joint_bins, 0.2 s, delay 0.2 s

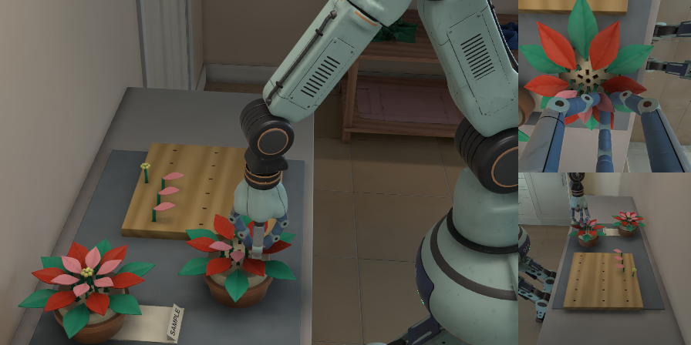R joints -14 13 123 -8 33 -133, 372 84 137, 4 -3 -100, -88 47 -5, 17, tips 0 -17 145, 14 9 145, -14 8 145. Torso joints 254. Base. Camera 318 1021 976, 5 -81 -59, -100 -7 2

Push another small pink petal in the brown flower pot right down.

127 129 128 128 127 129 30 128 126 128 130 129 129 126 129 129 128 128 128 128
